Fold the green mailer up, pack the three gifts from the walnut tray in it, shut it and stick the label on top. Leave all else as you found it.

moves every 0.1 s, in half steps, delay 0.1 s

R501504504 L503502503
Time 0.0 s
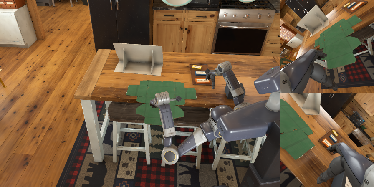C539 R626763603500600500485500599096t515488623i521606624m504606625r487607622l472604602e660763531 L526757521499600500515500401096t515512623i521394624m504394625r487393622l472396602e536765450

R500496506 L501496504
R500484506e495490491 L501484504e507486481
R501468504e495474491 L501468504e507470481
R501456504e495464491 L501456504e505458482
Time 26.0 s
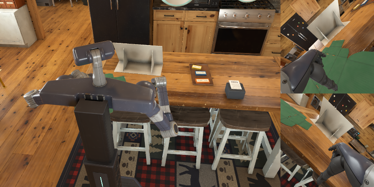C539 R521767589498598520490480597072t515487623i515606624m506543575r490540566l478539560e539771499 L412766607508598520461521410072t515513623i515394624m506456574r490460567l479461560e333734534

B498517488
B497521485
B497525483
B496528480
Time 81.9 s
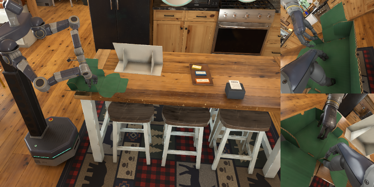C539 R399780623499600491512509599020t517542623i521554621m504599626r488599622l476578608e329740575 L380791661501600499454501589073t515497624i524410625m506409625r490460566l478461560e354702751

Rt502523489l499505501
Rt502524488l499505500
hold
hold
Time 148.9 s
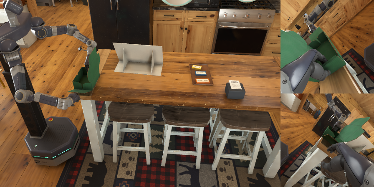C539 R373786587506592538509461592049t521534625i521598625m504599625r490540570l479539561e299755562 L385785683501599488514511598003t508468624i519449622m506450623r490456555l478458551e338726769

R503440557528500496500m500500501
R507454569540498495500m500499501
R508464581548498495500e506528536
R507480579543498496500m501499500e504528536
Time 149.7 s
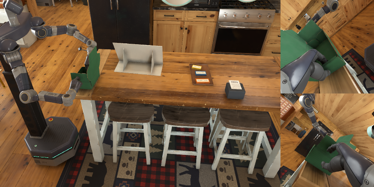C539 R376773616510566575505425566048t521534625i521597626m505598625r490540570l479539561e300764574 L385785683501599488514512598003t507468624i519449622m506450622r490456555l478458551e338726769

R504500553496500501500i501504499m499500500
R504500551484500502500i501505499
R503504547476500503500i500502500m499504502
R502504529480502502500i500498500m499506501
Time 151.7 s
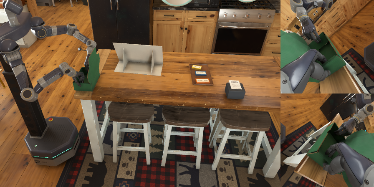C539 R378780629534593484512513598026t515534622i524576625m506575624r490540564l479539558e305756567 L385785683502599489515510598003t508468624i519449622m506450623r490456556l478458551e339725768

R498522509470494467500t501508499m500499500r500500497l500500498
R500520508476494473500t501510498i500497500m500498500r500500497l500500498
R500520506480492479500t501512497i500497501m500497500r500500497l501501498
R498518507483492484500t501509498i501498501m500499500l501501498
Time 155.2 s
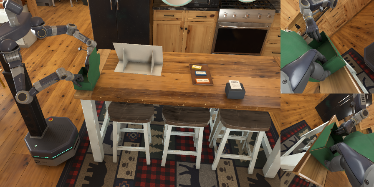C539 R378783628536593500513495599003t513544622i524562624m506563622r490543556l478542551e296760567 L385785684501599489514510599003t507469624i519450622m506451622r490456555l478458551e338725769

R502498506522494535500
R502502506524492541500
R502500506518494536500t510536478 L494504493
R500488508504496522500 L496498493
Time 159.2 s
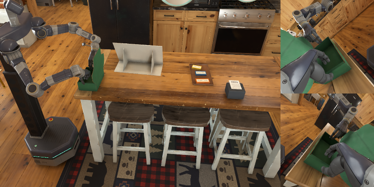C539 R387767628502599516512484598039t515520624i524574625m506574625r490541569l478539560e319743566 L394770682500599488514512598039t515480624i524426625m506426625r490459571l478461559e345718765

R492464492500504500500r500500498 L494462508502496499500r500499497
R483472482498508499500r500500498 L486468518503490497500r500500498
R471474471495512495500 L476468534505486495500
R456474460492518494500e455500465 L467468546506480492500e454464550
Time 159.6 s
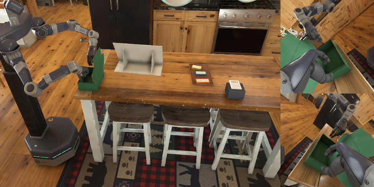C539 R384760624504599513518486597039t515520624i524574625m506574625r490541567l478539560e315742562 L392762686503600491508509599039t515480624i524426625m506426625r490459568l478461559e340713770

R444476449490524493500r500499499 L458470559508474492500r500501499e439454558
R435482437486528494500 L451476570511470489500r500501499
R426486429485532492500 L445482580513466486500
R422488422485536490500 L442486589513462486500
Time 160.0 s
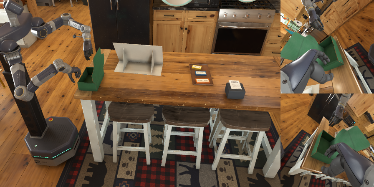C539 R371756611512599502537494593039t515520624i524574625m506574625r490540566l478539560e299745554 L383757701513599500486502599039t515480624i524426625m506426625r490460567l478461559e323703784

R414492416483540490500e387514482 L436490597513458486500e374444547
R426496429483532492500 L445494580511464489500
R461498463491516496500 L469498540507482494500
hold
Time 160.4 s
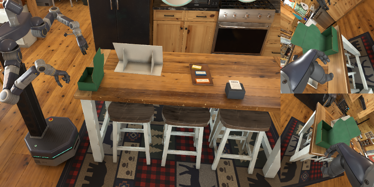C539 R357755597518598489556499583039t515520624i524574625m506574625r490540566l478539560e281747551 L372755717520597511463497593039t515480624i524426625m506426625r490460566l478461559e303694791

hold
hold
hold
hold
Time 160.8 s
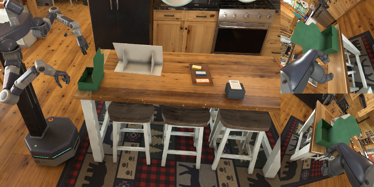C539 R358755596517598489557500582039t515520624i524574625m506574625r490540566l478539560e280747551 L373756717519597512463496593039t515480624i524426625m506426625r490460566l478461559e301694791

R489498499 L490496503
L493498504
R496500499
hold
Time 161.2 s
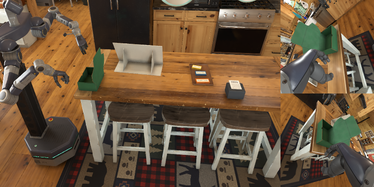C539 R357755596517598488557500582039t515520624i524574625m506574625r490540566l478539560e279748551 L372755718519597512463496593039t515480624i524426625m506426625r490460566l478461559e300694791

hold
hold
B499498501
B494493504
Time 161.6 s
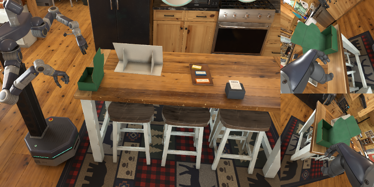C539 R357755596517598488557500582039t515520624i524574625m506574625r490540566l478539560e279748551 L372755718519597512463496593039t515480624i524426625m506426625r490460566l478461559e300694791

B488485509
B481477514
R492498492 B474469519
B469462522
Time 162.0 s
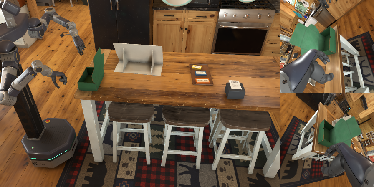C539 R351755592517598489553500585039t515520624i524574625m506574625r490540566l478539560e274748544 L361756714519597512459496591039t515480624i524426625m506426625r490460566l478461559e286694784

B465456525
B462452527
B460450529
L499498498 B459448530
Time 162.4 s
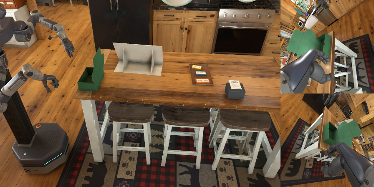C539 R338755580518598491546500589039t515520624i524574625m506574625r490540566l478539560e267748526 L339755703518597514452496588039t515480624i524426625m506426625r490460566l478461559e259694767

B459448531
B460450530
B462453527
B465457524
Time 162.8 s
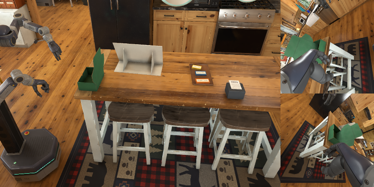C539 R328755569519598492539500592039t515520624i524574625m506574625r490540566l478539560e262748512 L318755691517597515445496584039t515480624i524426625m506426625r490460566l478461559e237694751

B470463522
B476470518
B482477514
B488485509
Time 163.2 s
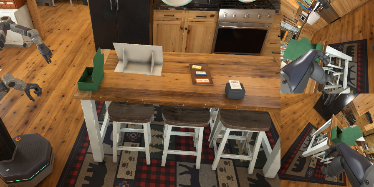C539 R320755559520598494533500594039t515520624i524574625m506574625r490540566l478539560e257748497 L303755680516597517440496580039t515480624i524426625m506426625r490460566l478461559e216694734

hold
B501497500
B505494499
B508488499
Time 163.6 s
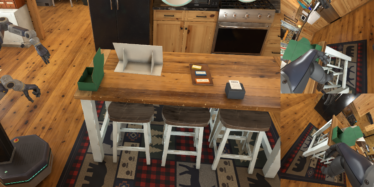C539 R320755557520598493532500595039t515520624i524574625m506574625r490540566l478539560e257748493 L301755679516597516439497579039t515480624i524426625m506426625r490460566l478461559e213694729

B512483498
B515477497
B518472497
B522468497
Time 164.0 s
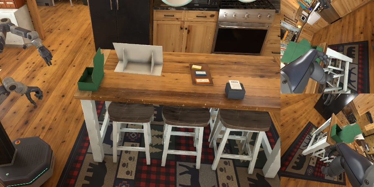C539 R327755547519598493533500594039t515520624i524574625m506574625r490540566l478539560e264748484 L310755669516597516440496580039t515480624i524426625m506426625r490460566l478461559e222694721

B525464496
B528460495
B530456495
B532452495
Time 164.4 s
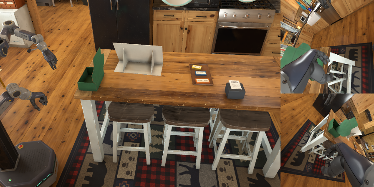C539 R341755531519598493534500594039t515520624i524574625m506574625r490540566l478539560e277748468 L325755653516597516441497581039t515480624i524426625m506426625r490460566l478461559e238694705

B534449494
B537447494
B538445494
B540442495
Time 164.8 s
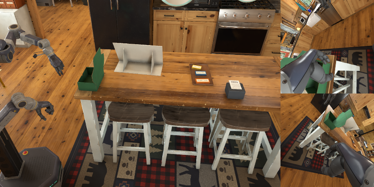C539 R357754508520598492536500593039t515520624i524574625m506574625r490540566l478539560e292748446 L343755630517597515443497582039t515480624i524426625m506426625r490460566l478461559e259694684

B543441496
B542440493
B542438490
B542436488
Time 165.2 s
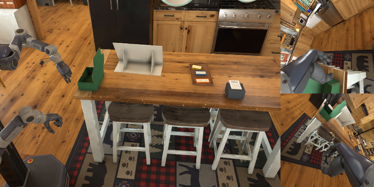C539 R379756477519598494538499592039t515520624i524574625m506574625r490540566l478539560e314747422 L368754599516597517444495583039t515480624i524426625m506426625r490460566l478461559e284694660

B540440493
B539443495
B538445495
B537446495
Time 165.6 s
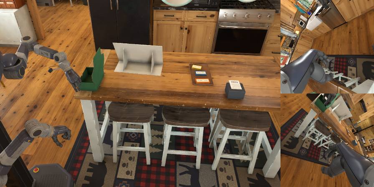C539 R396754456519598491539500592039t515520624i524574625m506574625r490540566l478539560e333747397 L388755579517597515446497584039t515480624i524426625m506426625r490460566l478461559e304696636

B535447494
B534448494
B532451495
B530456496
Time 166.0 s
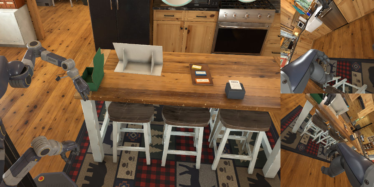C539 R413755431519598492541499591039t515520624i524574625m506574625r490540566l478539560e347747375 L406755553517597515447496585039t515480624i524426625m506426625r490460566l478461559e323696614

B527461496
B525464496
B522468496
B519473497
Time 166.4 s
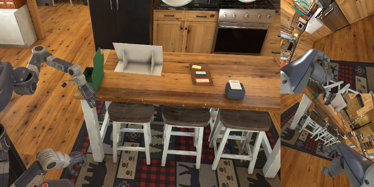C539 R424755415519598491543500590039t515520624i524574625m506574625r490540566l478539560e357747358 L419755538517597514448496586039t515480624i524426625m506426625r490460566l478461559e337696598

B516479499
B512483499
B507488498
B504493498
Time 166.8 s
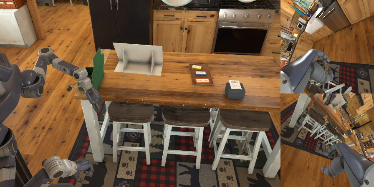C539 R430755407518598491543500590039t515520624i524574625m506574625r490540566l478539560e360748351 L426755530517597515449496586039t515480624i524426625m506426625r490460566l478461559e343694591

hold
B503500500
R502500508 B507502500
B511503500
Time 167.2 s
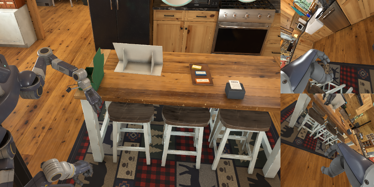C539 R431755407519598491543500590039t515520624i524574625m506574625r490540566l478539560e362748351 L427755529517597515449496586039t515480624i524426625m506426625r490460566l478461559e345694590

B515503500
B520503501
B524504501
B527505500
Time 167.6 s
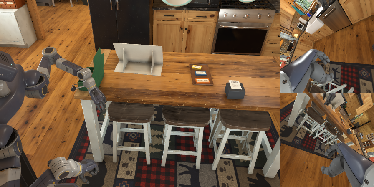C539 R440755409519598491543500590039t515520624i524574625m506574625r490540566l478539560e370748352 L435755531517597515449496586039t515480624i524426625m506426625r490460566l478461559e353694592

B530506500
B534507500
B538508500
B541509501
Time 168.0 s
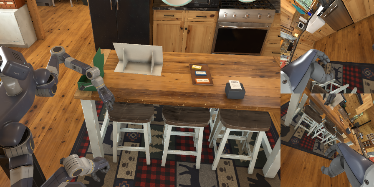C539 R453754410519598492543499590039t515520624i524574625m506574625r490540566l478539560e385748355 L449754533518597515449496586039t515480624i524426625m506426625r490460566l478461559e368694595

B544511502
B547512502
B550512501
B553510499
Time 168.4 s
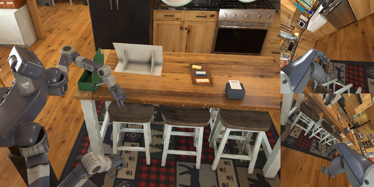C539 R473754417519598492543500590039t515520624i524574625m506574625r490540566l478539560e408747361 L469754540518597515449496586039t515480624i524426625m506426625r490460566l478461559e388696601

B555509499
B556508499
B558510497
B560511498
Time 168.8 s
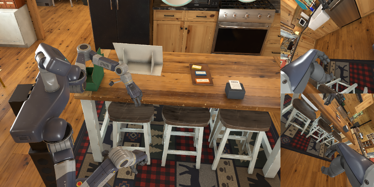C539 R500756420518598492543499590039t515520624i524574625m506574625r490540566l478539560e432747367 L496755542517597515449495586039t515480624i524426625m506426625r490460566l478461559e410696607

B561512500
B561512501
B562512501
B563512501
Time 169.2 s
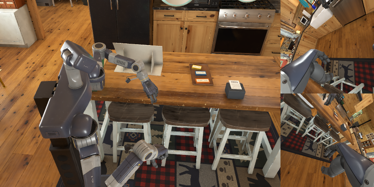C539 R525754430519598491543500590039t515520624i524574625m506574625r490540566l478539560e459746373 L521755553518597514449497586039t515480624i524426625m506426625r490460566l478461559e435697613

B563511500
B563511500
B563512500
B562512501
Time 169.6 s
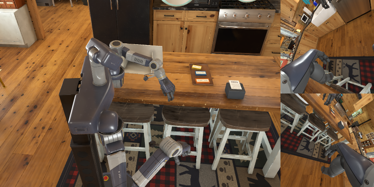C539 R553755435519598492543499590039t515520624i524574625m506574625r490540566l478539560e487747379 L549755557517597515449496586039t515480624i524426625m506426625r490460566l478461559e463697620

B561512501
B560512500
B559511500
B557511500
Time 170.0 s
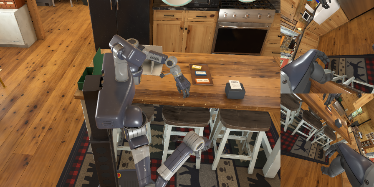C539 R576755441519598491543500590039t515520624i524574625m506574625r490540566l478539560e507747384 L572755564517597514449496586039t515480624i524426625m506426625r490460566l478461559e482697625

B555510500
B553510500
B550510500
L498502507 B548510500
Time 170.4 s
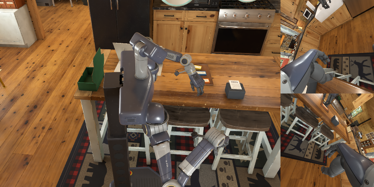C539 R600755446519598492543500590039t515520624i524574625m506574625r490540566l478539560e531747390 L595755569517597515449496586039t515480624i524426625m506426625r490460566l478461559e506697630

B545509500
B542508500
B538507500
B535506500
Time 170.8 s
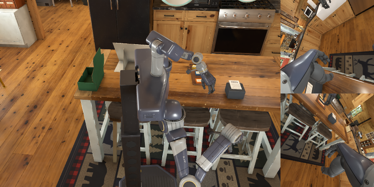C539 R621755452519598492543500590039t515520624i524574625m506574625r490540566l478539560e554747396 L616755574517597515449496586039t515480624i524426625m506426625r490460566l478461559e530697636

B532506500
B528506500
B524505500
B521504500
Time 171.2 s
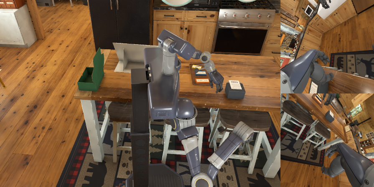C539 R633755455519598492543500590039t515520624i524574625m506574625r490540566l478539560e567747399 L629755577517597515449496586039t515480624i524426625m506426625r490460566l478461559e542697639

B517503500
B512502500
B508501500
hold
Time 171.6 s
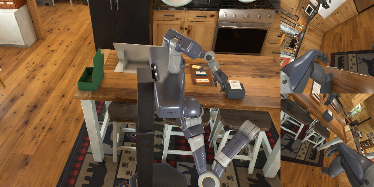C539 R639755456519598492543500590039t515520624i524574625m506574625r490540566l478539560e572747400 L635755578517597515449496586039t515480624i524426625m506426625r490460566l478461559e548697640

hold
hold
hold
hold
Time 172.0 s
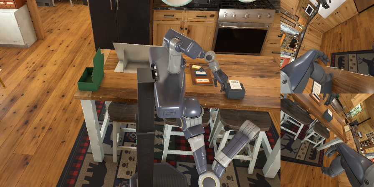C539 R639755456519598492543499590039t515520624i524574625m506574625r490540566l478539560e573747400 L634755578518597515449496586039t515480624i524426625m506426625r490460566l478461559e548697640

R499500504500500500500 L499504511500496500500t500501500i500499500m500499500
L493504541500480500500t500509500i500491500m500491500
L485506575500462500500t500517500i500483500m500482500e469456492
L481508590502452499500t500516500i500484500e463446487
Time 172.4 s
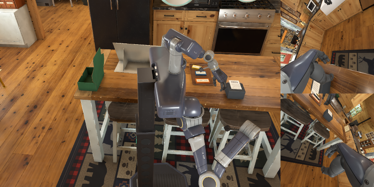C539 R639755456519598492543499590039t515520624i524574625m506574625r490540566l478539560e572747400 L633756586515597517437496577055t515488625i524418625m506418626r490460566l478461559e542696639

L482508592501448498500e467444484
L486506591501446498500e474442482
L486506591502444499500
L486508591502442499500e485470490
